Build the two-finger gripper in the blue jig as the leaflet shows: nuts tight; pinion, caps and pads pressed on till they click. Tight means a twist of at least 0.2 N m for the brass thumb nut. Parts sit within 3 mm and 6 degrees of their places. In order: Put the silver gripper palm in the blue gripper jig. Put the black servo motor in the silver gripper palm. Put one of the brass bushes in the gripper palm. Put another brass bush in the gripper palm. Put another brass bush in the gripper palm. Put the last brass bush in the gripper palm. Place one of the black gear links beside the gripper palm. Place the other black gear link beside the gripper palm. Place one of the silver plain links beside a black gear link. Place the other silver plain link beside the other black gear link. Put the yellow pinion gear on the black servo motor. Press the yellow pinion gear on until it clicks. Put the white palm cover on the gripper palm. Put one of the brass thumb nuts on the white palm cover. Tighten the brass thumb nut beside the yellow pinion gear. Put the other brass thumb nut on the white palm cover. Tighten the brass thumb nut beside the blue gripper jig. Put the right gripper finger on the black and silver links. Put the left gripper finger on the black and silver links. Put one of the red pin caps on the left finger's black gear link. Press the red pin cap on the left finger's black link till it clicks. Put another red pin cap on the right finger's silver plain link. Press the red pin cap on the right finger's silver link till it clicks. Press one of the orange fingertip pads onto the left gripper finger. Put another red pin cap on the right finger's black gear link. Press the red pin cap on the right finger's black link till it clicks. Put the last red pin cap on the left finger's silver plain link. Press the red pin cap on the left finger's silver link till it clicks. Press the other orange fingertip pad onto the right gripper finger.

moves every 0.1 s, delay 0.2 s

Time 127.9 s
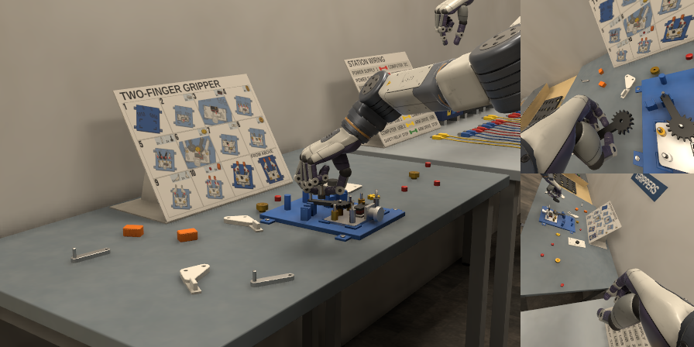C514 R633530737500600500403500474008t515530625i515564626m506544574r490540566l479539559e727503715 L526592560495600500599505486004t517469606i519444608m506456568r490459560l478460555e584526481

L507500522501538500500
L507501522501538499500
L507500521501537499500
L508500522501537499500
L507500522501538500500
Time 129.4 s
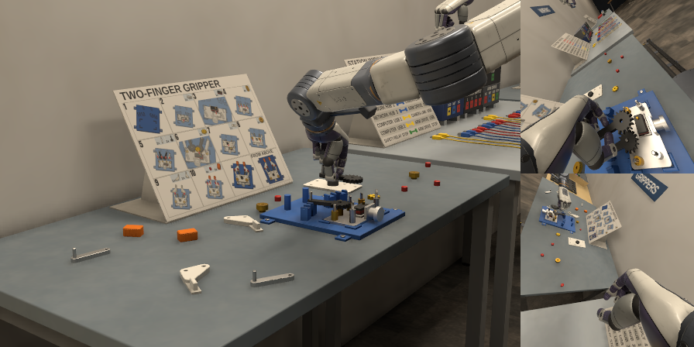C514 R633530737500600500403500474008t515530625i515564626m506544574r490540566l479539559e727503715 L537592592502600505456505410004t517469606i519444608m506456568r490459560l478460555e566526501

L506504517499529500500
L504510512499520500500
L502515507500511500500
L501518502500504500500
L501516500
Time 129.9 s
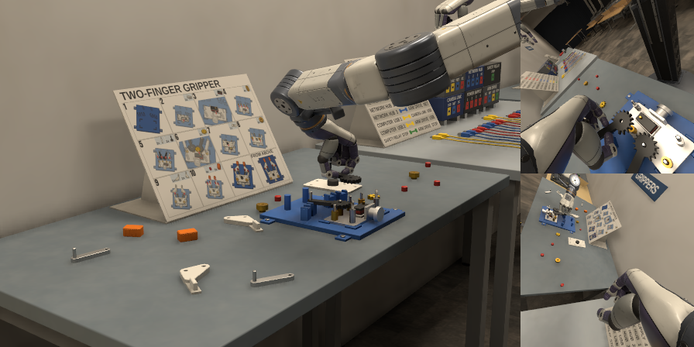C514 R633530738500600500403500474008t515530625i515564626m506544574r490540566l479539559e727503715 L540594600504600503420505440004t517469606i519444608m506456568r490459560l478460555e558530520

L500511500
hold
hold
hold
hold
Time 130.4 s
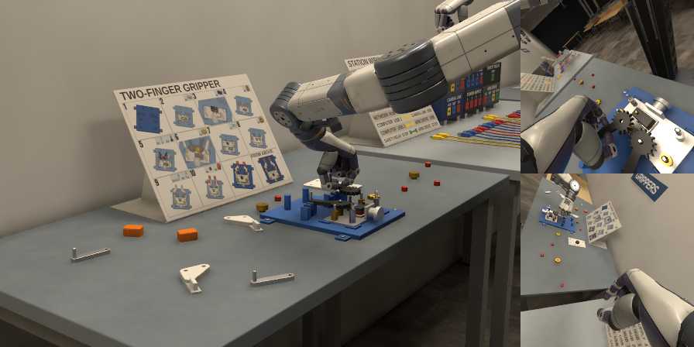C514 R633530738500600500403500474008t515530625i515564626m506544574r490540566l479539559e727503715 L540600601504600503419505442004t517469606i519444608m506456568r490459560l478460555e559533523

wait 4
L500502500497500498500
L500503500494499496500
L499504501
L499504501497499499500
L500504501
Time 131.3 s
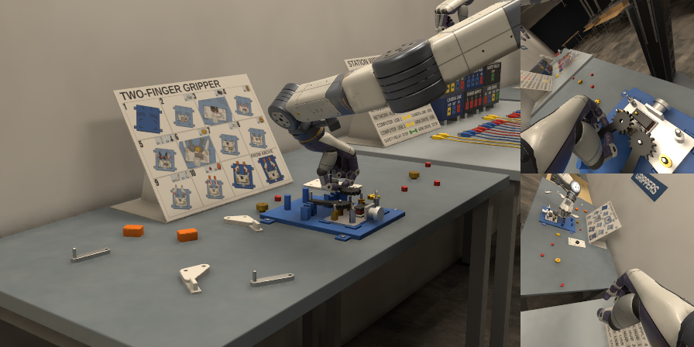C514 R633530737500600500403500474008t515530625i515564626m506544574r490540566l479539559e727503715 L540600600507600500419505441004t517469606i519444608m506456568r490459560l478460555e558533525

L500503500
hold
L500501499
hold
L501501499
L501501500
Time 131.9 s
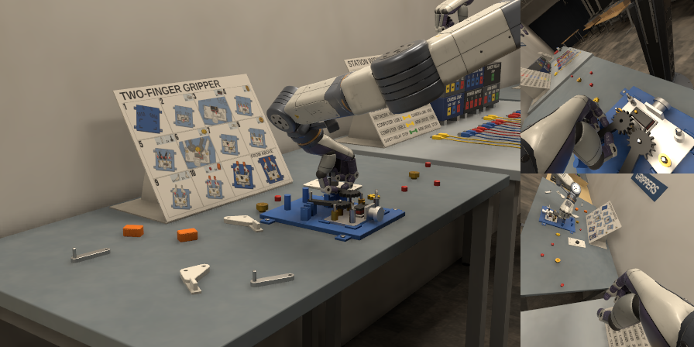C514 R633530738500600500403500474008t515530625i515564626m506544574r490540566l479539559e727503715 L540602600508600497420505440004t517469606i519444608m506456568r490459560l478460555e558533526

L500501501
hold
L499501500
hold
L500503500
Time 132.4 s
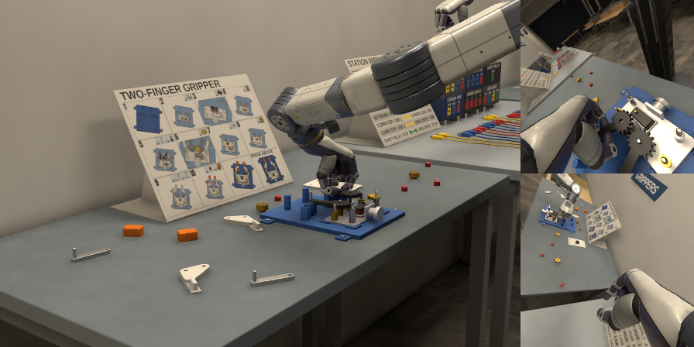C514 R633530737500600500403500474008t515530625i515564626m506544574r490540566l479539559e727503715 L540602601508600497420505440004t517469606i519444608m506456568r490459560l478460555e558533526

L500504500e499498501
L500505500
L500504499
L500505500
L500504500
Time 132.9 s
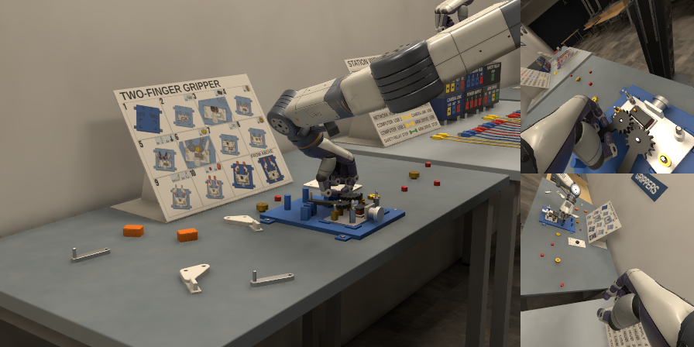C514 R633530737500600500403500474008t515530625i515564626m506544574r490540566l479539559e727503715 L540603600508600497420504440004t517469606i519444608m506456568r490459560l478460555e558533527

L500503500
hold
hold
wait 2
Lt500499500i500501500
Lt500501500i500499500
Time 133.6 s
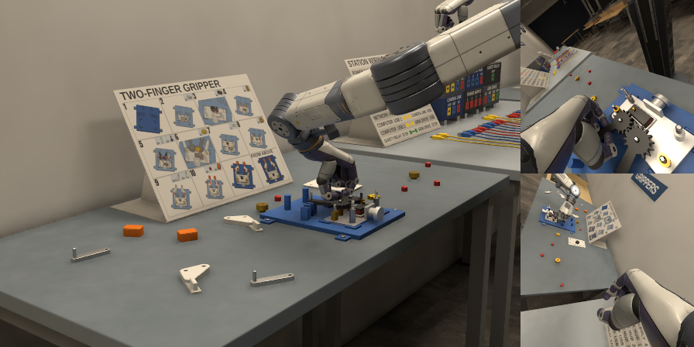C514 R633530738500600500403500474008t515530625i515564626m506544574r490540566l479539559e727503715 L540605600508600497420504440004t517469606i518444608m506456568r490459560l478460555e558534527

Lt500504500i500497500
Li500497499
hold
Lt500498500i499495500m500500502r500500502l500500502
Lm500501503r500501503
Lm500501503r500501503
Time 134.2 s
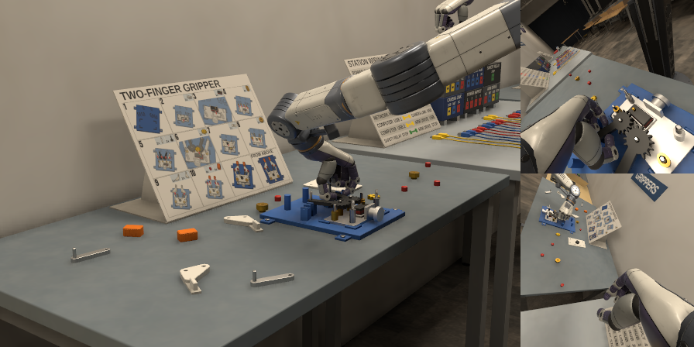C514 R633530737500600500403500474008t515530625i515564626m506544574r490540566l479539559e727503715 L540605600508600497420504440010t517473606i518440607m506456568r490459560l478460555e558534527

Lm500500502r500500503l500500502
L500499500m500499502r500500503
L500496500r500500503
L500491500l501501500
L499479500m500500501l501501501
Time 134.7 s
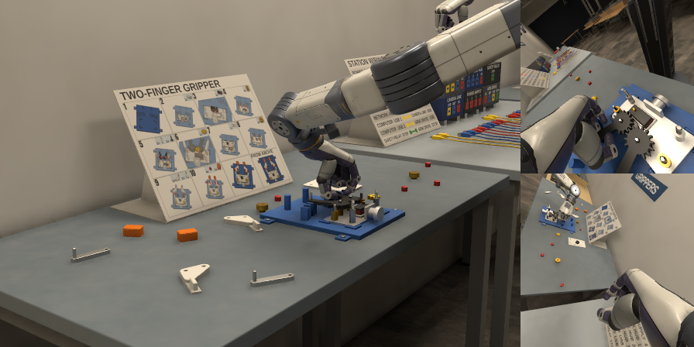C514 R633530737500600500403500474008t515530625i515564626m506544574r490540566l479539559e727503715 L540605601507600498420504440009t517470606i518436608m506457572r490460565l478460558e558534527

L499468499
L498464495500499500500m500500501
L496469490501496500500
L491479477501491500500m500500501l500500501e504487471
L486490466502487501500e510489462
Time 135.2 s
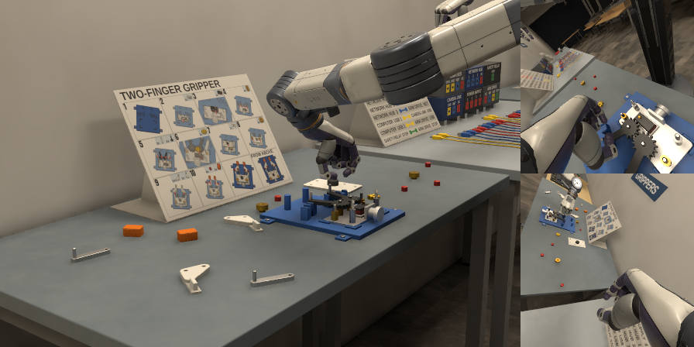C514 R633530738500600500403500474008t515530625i515564626m506544574r490540566l479539559e727503715 L540593599507600498420504440009t517470606i518436608m506457573r490460566l479461559e557530524

L481497453503483502500e516491454
L478500447503480503500e521492451
L476500444503478503500e524492452
L476501444503478504500e525490456
L476500444502478504500
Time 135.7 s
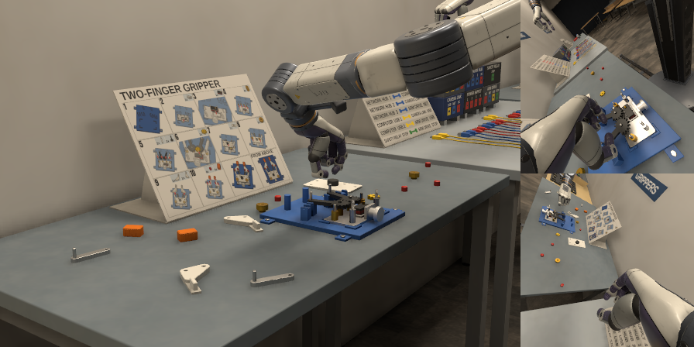C514 R633530737500600500403500474008t515530625i515564626m506544574r490540566l479539559e727503715 L531589580504600503438505421009t517470606i518436608m506457574r490460566l479461560e562524505

L477500443502478504500
L477500444502478504500
L477501444501479505500
L476500445501479505500
L476500445501478505500
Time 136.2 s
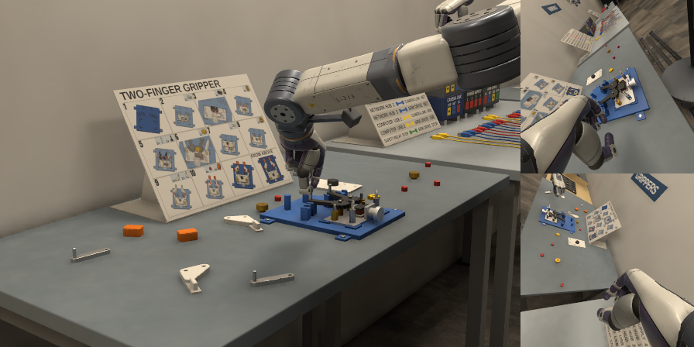C514 R633530738500600500403500474008t515530625i515564626m506544574r490540566l479539559e727503715 L521589556497600507467505406009t517470606i518436608m506457574r490460566l479461560e575520486

L476500444501478504500e518487482
L477501444500478504500e515487485
L476502445499478505500
L477505446499479505500
L478512448499480505500
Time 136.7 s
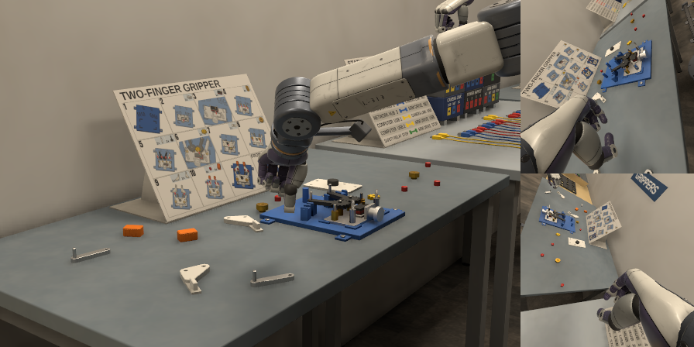C514 R633530737500600500403500474008t515530625i515564626m506544574r490540566l479539559e727503715 L508589526486599505506505400009t517470606i518436608m506457574r490460566l479461560e584514477

L480520452499481504500
L484527464499485503500
L489530476499490502500
L495528489
L498521496
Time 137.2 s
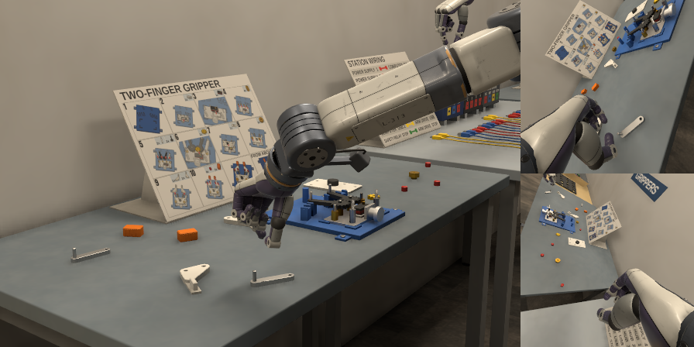C514 R633530737500600500403500474008t515530625i515564626m506544574r490540566l479539559e727503715 L498597504480598498535506407009t517470606i518436608m506457574r490460566l479461560e587515475

L500513500
L500506501
L500502500
hold
hold
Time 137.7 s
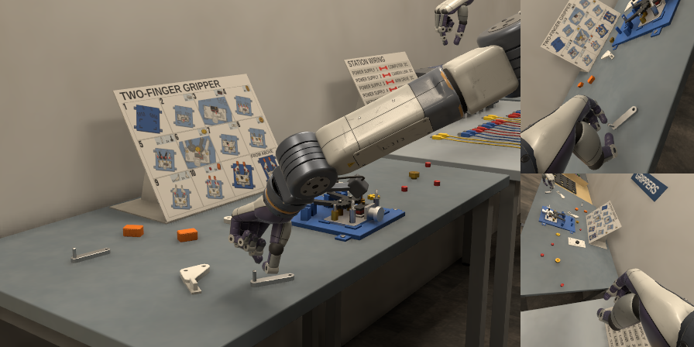C514 R633530737500600500403500474008t515530625i515564626m506544574r490540566l479539559e727503715 L497604502479598497537505407009t517470606i518436608m506457574r490460566l479461560e585521478

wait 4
L502503504500499500500t500503500i500497500
L504506508
L506508510i500498500
L506508510
L506508510
L506508510
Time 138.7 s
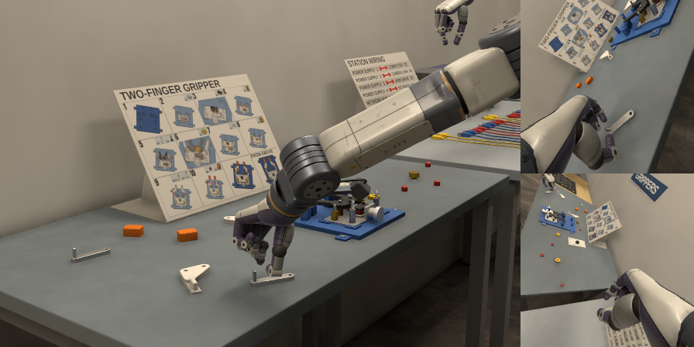C514 R633530737500600500403500474008t515530625i515564626m506544574r490540566l479539559e727503715 L499607505479598497538505408013t517473606i518433608m506457574r490460566l479461560e586521478

L503509507e498500502
L501510503
L499510500
L500509500500499500500
L501507500
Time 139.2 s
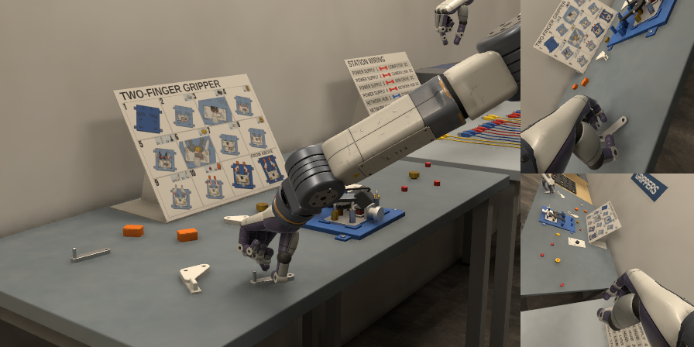C514 R633530738500600500403500474008t515530625i515564626m506544574r490540566l479539559e727503715 L500611508479598497538505408013t517473606i518433608m506457574r490460566l479461560e585522478

L500505500
L500504500
L499503500
hold
hold
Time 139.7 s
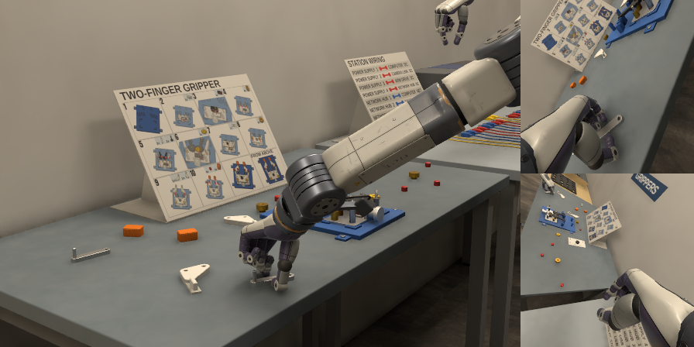C514 R633530738500600500403500474008t515530625i515564626m506544574r490540566l479539559e727503715 L501613508479598497539505408013t517473606i518433608m506457574r490460566l479461560e585524479

hold
L500501500t500495501i500505500
L500500500
Li500505500
Li501505500
Li501505500
Lt501498500i501505500
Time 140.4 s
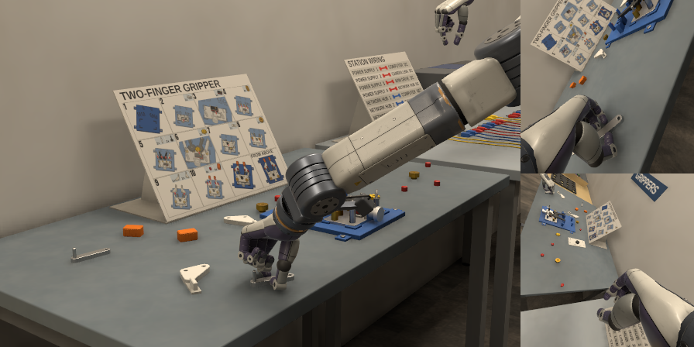C514 R633530737500600500403500474008t515530625i515564626m506544574r490540566l479539559e727503715 L501613508479598497539505408007t517469606i518438608m506457574r490460566l479461560e585524479

Lt501499500i500501500
Lt500499499i500502499m500500499r500500499l500500499
Lm500500497r500500497l500500497
Lt500498499i500503499
Lm500500497r500500497l500500497
hold
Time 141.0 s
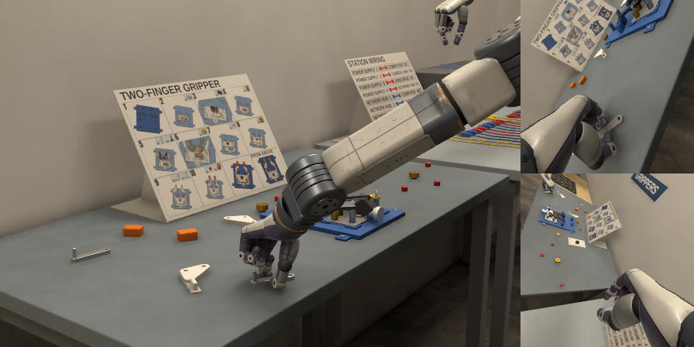C514 R633530738500600500403500474008t515530625i515564626m506544574r490540566l479539559e727503715 L501613508479598497539505408003t517468606i518442608m506457572r490460564l479461558e585524479

Lm500500497r500499498
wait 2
L500499500
L500497500
L500494500
L500489500
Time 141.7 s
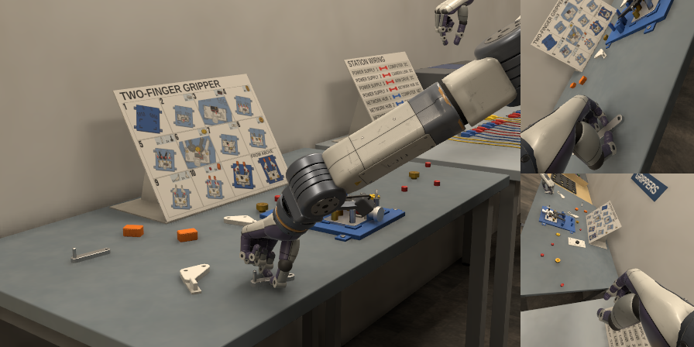C514 R633530738500600500403500474008t515530625i515564626m506544574r490540566l479539559e727503715 L501613508479598497539505408003t517467606i518442608m506457568r490459561l478461555e585523479

L500479502500501500500
L501468506500502500500
L505460515500505500500
L510460527500508500500
L515468540500513500500
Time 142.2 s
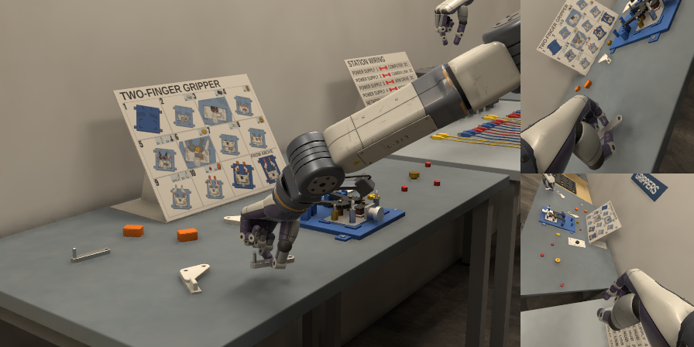C514 R633530737500600500403500474008t515530625i515564626m506544574r490540566l479539559e727503715 L501604510479598497537505407003t517467606i518442608m506457568r490459561l478461555e587519476

L518478550500516500500
L519489556500517500500
L519496557501518499500e490505508
L520499557501518499500e486506511
L520500557500518500500
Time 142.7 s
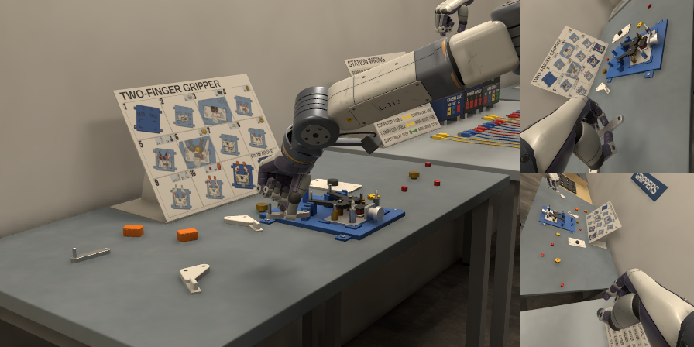C514 R633530738500600500403500474008t515530625i515564626m506544574r490540566l479539559e727503715 L509592531478598501515505401003t517467606i518442608m506457568r490459561l478461555e588513474

L520500558500518500500
L520500557500518500500
L520500557501518499500i501504498l501499499
L520500556501517499500e479512524
L518501552500516500500e479510525
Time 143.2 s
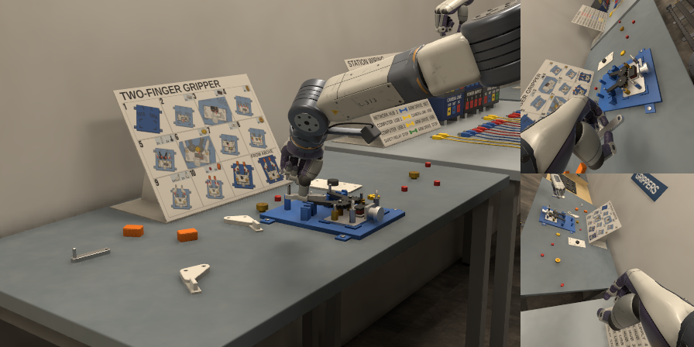C514 R633530737500600500403500474008t515530625i515564626m506544574r490540566l479539559e727503715 L518592559480598508485505401003t517467606i518442608m506457568r490459561l478460555e580518481

L516502546500514500500
L511508532500510500500
L507514520500506500500
L503518508500503500500
L501517503
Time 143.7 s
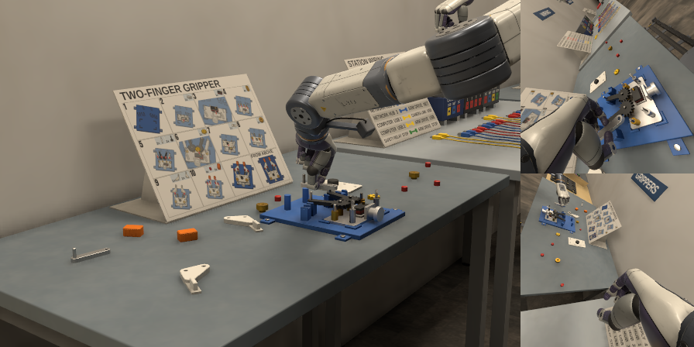C514 R633530738500600500403500474008t515530625i515564626m506544574r490540566l479539559e727503715 L526594580483598512463505407003t517467607i519442608m506457568r491459561l479460555e571523492

L500511500
hold
L500501500
hold
hold
hold
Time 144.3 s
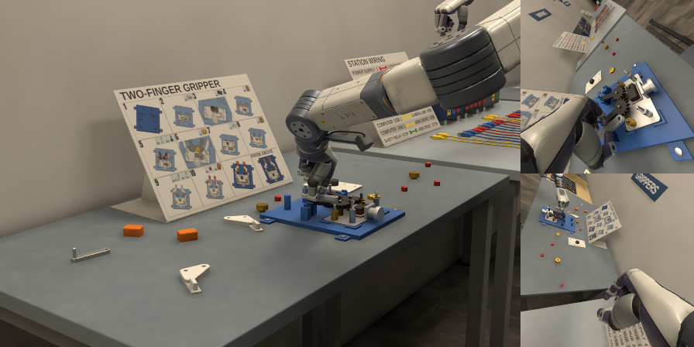C514 R633530738500600500403500474008t515530625i515564626m506544574r490540566l479539559e727503715 L526599582483598513462505408003t517467607i519442608m506457568r491459561l479460555e570527495

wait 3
L500501500499500500500
L500502500497500499500
L500503500
L500504500
L500504500
L499503500
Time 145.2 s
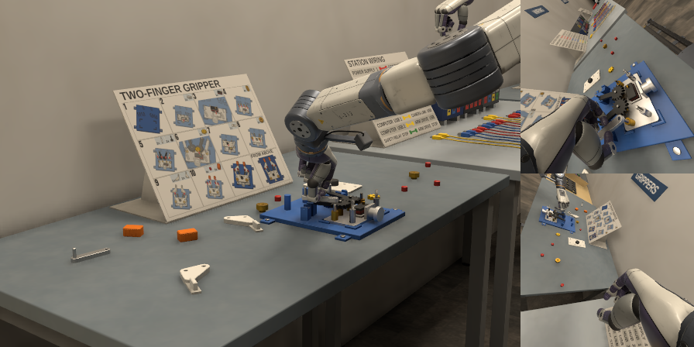C514 R633530738500600500403500474008t515530625i515564626m506544574r490540566l479539559e727503715 L526600582484598510462503408003t517467607i519442608m506457568r491459561l479460555e570527496

L499502500
L500501499
L501501499
hold
L501501501
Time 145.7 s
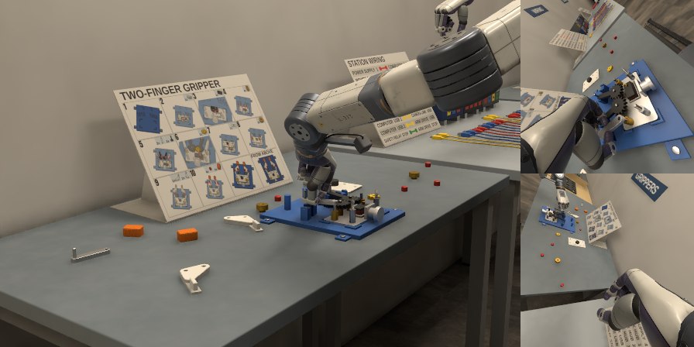C514 R633530737500600500403500474008t515530625i515564626m506544574r490540566l479539559e727503715 L526601582484598510462503408003t517467607i519442608m506457568r491459561l479460555e570528496

hold
L500501501
L499501500
L500502500
L500503500
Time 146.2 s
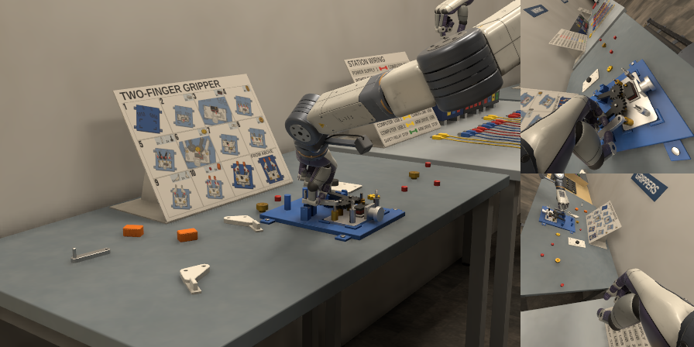C514 R633530737500600500403500474008t515530625i515564626m506544574r490540566l479539559e727503715 L526602582484598510462503408003t517467607i519442608m506457568r491459561l479460555e570528496

L500504500
L500504500
L500504500
L500504500
L500503500
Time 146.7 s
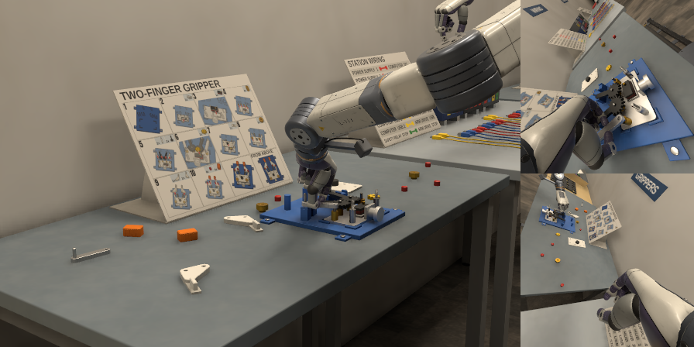C514 R633530737500600500403500474008t515530625i515564626m506544574r490540566l479539559e727503715 L526604582484598510462503408003t518467607i519442608m506457568r491459561l479460555e570529497

L500503499
hold
hold
Lt500499500i500502499
Lt500501500i500500501
Lt500502500i500498500
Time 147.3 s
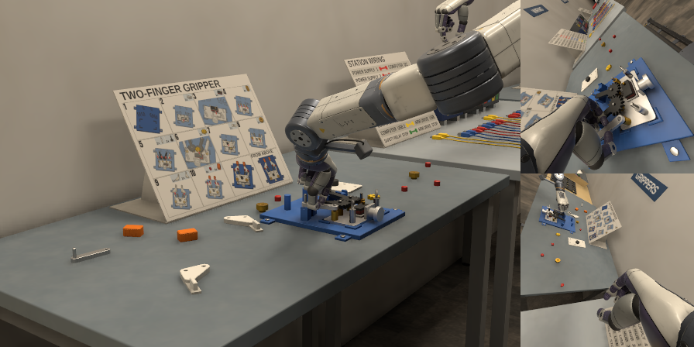C514 R633530737500600500403500474008t515530625i515564626m506544574r490540566l479539559e727503715 L526604582484598511462504408003t518467607i519442608m506457568r491459561l479460555e570529497

L500503500t500505501i500496500
Lt500504501i500496500
Lt500501499
Li499497501
Li499497501
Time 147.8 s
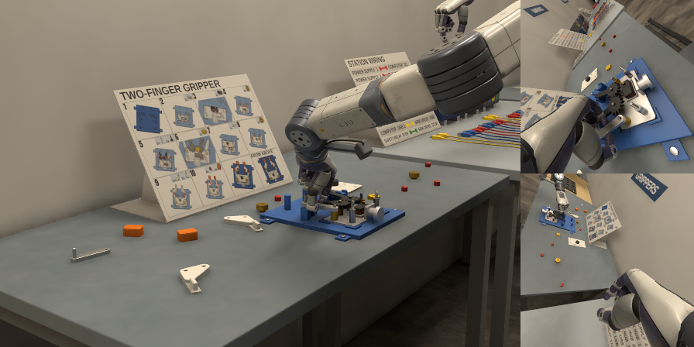C514 R633530737500600500403500474008t515530625i515564626m506544574r490540566l479539559e727503715 L526604582484598511462504408008t517472608i519440607m506457568r491459561l479460555e570529497

Lt500499500
L500502500i500497501
hold
L500501500
L500498500
L500495501
L500485501i500498501
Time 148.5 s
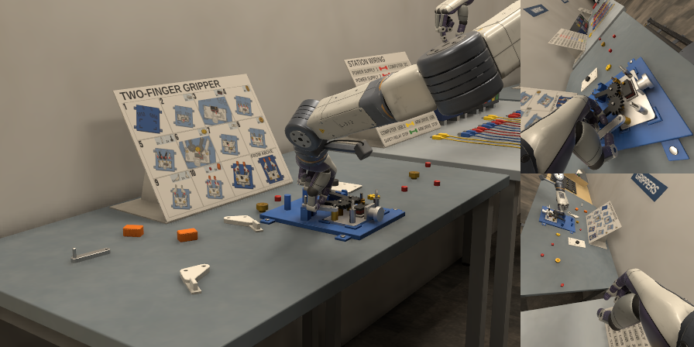C514 R633530737500600500403500474008t515530625i515564626m506544574r490540566l479539559e727503715 L526604582484598511462504408008t518470607i518438607m506457568r491459561l479460555e570529497

L500473500i500499500m500500502r500500502l500500502e498485493
L500462499i500500499m500500504l500501503e498480491
L500458499m500500505
L500458500r499500502l500501502
L500462501i500501500l500500502
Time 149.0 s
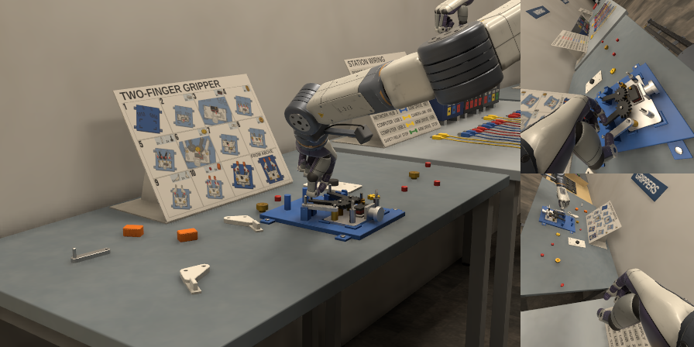C514 R633530737500600500403500474008t515530625i515564626m506544574r490540566l479539559e727503715 L526595582484598510462503408009t518470607i518435608m506457570r491459563l479460556e569524495

L500473500m500500501r500500502
L500486500l500500501
Lr500501501
L500500500r500501501
hold
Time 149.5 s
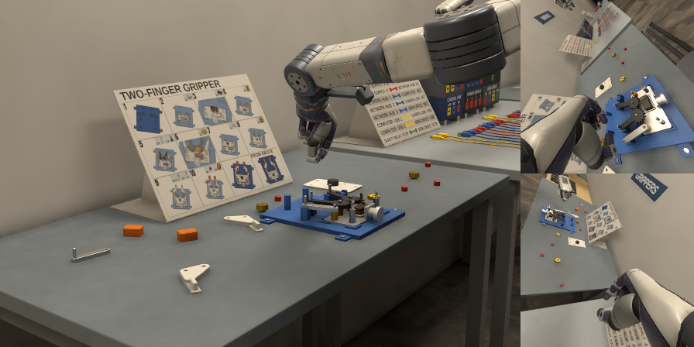C514 R633530738500600500403500474008t515530625i515564626m506544574r490540566l479539559e727503715 L526580582484598510462503408009t518470607i518436608m506457574r490459565l479461559e570519492

hold
B501505497
B504512493
B507522487
B509531482
B512540477
B514548473
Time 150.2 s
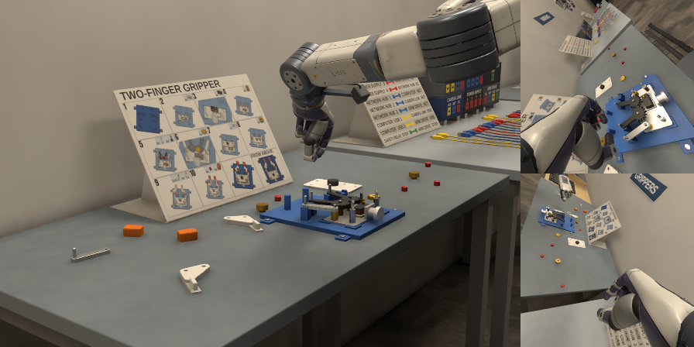C514 R633530735500600499403500476008t515530625i515564626m506544574r490540566l479539559e727503710 L524579581484598510460503408008t518470607i518436608m506457574r490460566l478461559e565519490

B514555470
B515560467
B515565464
B513568462
B512571460
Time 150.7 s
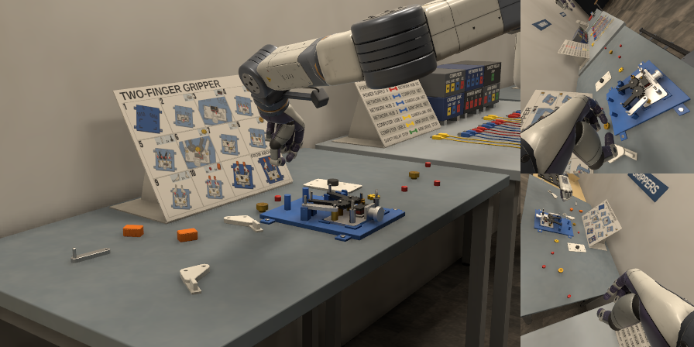C514 R632530719500600500401500485008t515530625i515564626m506544574r490540566l479539559e722503683 L509580575485598511452503412008t518470607i518436608m506457574r490460566l478461559e540519480

B510572460
B508572461
B506569463
B504566464
B501561467
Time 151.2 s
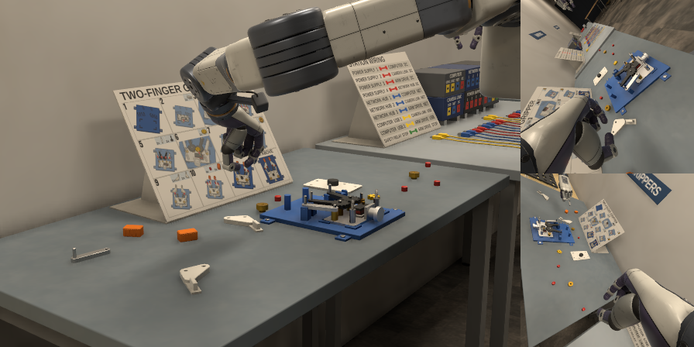C514 R630530689500600500400500500008t515530625i515564626m506544574r490540566l479539559e715503643 L487580565487598514439503421008t518470607i518436608m506457574r490460566l478461559e506519467

B500555470
B499547474
B498539478
L501500502 B498531483
B499521489
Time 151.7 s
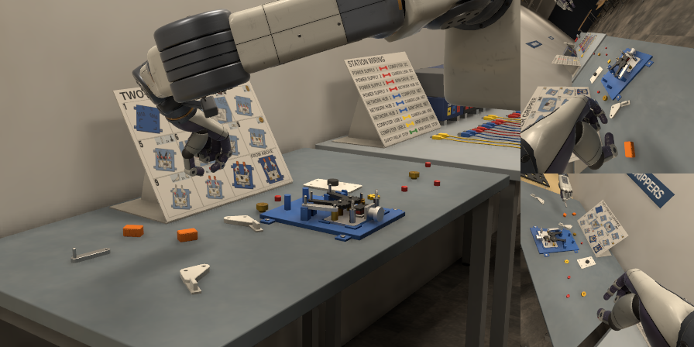C514 R628530663500600500401500511008t515530625i515564626m506544574r490540566l479539559e708503608 L472580557489598515431503428008t518470607i518436608m506457574r490460566l478461559e480519458

B499511494
hold
hold
hold
hold
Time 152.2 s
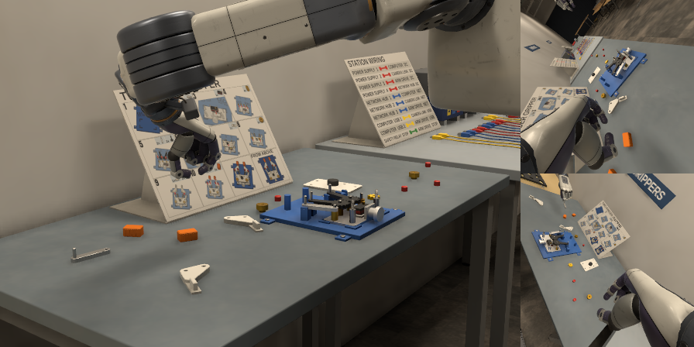C514 R628530655500600500401500515008t515530625i515564626m506544574r490540566l479539559e705503597 L468580554489598516428503431008t518470607i518436608m506457574r490460566l478461559e472519455

hold
L497500498500498500500t500503500i499497500
L495500498500495500500
L487500495499488499500
L477500491499481498500
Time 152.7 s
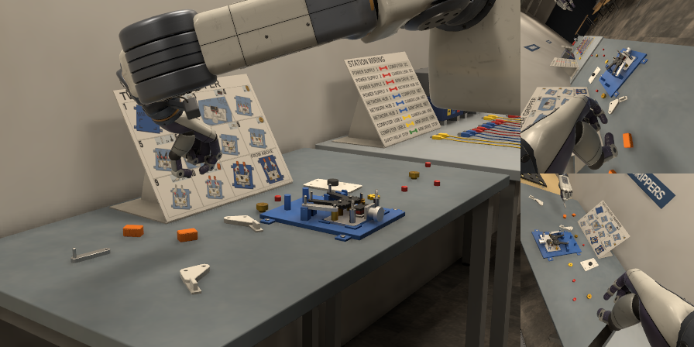C514 R628530655500600500401500515008t515530625i515564626m506544574r490540566l479539559e705503597 L468580554489598516429503430010t518471606i518436608m506457574r490460566l478461559e472519455

L466500485498472497500
L460500482498467496500
L457500481499464495500
L456501481500463495500
L456503481500463496500
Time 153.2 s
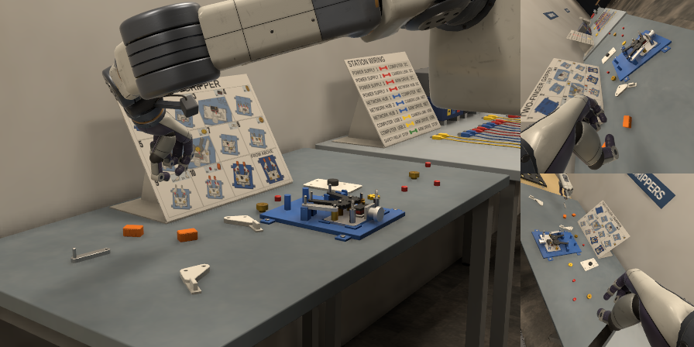C514 R628530655500600500401500515008t515530625i515564626m506544574r490540566l479539559e705503597 L456580549489599509457503410013t518473607i517433608m506457574r490460566l478461559e474516449

L456507481500463496500e502491491
L455514481501463496500e501496496
L455522481502463496500
L458530481502464496500
L461534483502466497500
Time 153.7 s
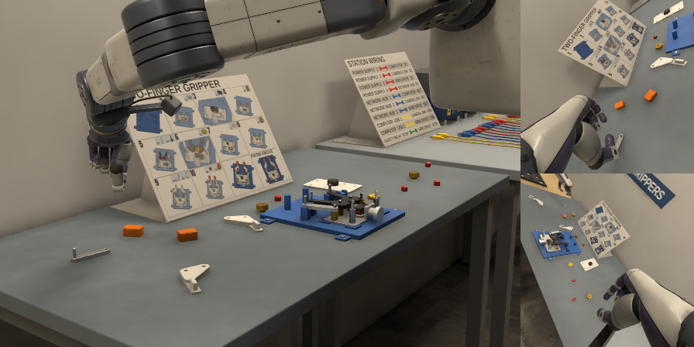C514 R628530655500600500401500515008t515530625i515564626m506544574r490540566l479539559e705503597 L435582540493600503518505402013t518473607i517433608m506457574r490460566l478461559e475513443

L469535487502473498500
L478535491501481499500
L489531495500490500500
L496525498500496500500
L499515500
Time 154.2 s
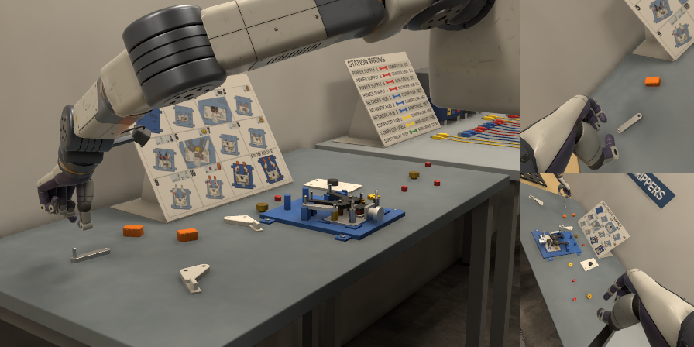C514 R628530655500600500401500515008t515530625i515564626m506544574r490540566l479539559e705503597 L418597532497600504562505422013t518473607i517433608m506457574r490460566l478461559e475519447

L500508500
L500503500
hold
hold
hold
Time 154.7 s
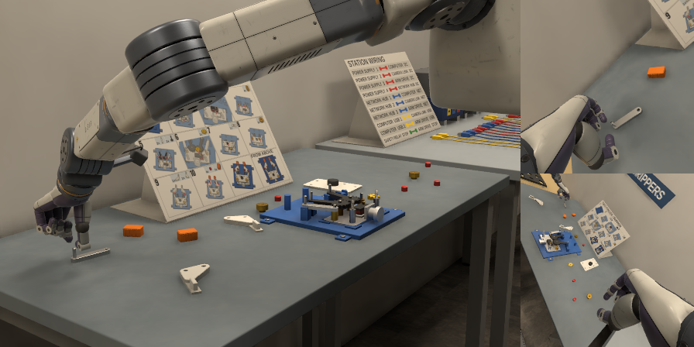C514 R628530655500600500401500515008t515530625i515564626m506544574r490540566l479539559e705503597 L417605532497600504565505424013t518473607i517433608m506457574r490460566l478461559e475522449

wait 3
L502503506
L505506511
L507508515
L506508514500499500500
L506508515
L505508513e498504511
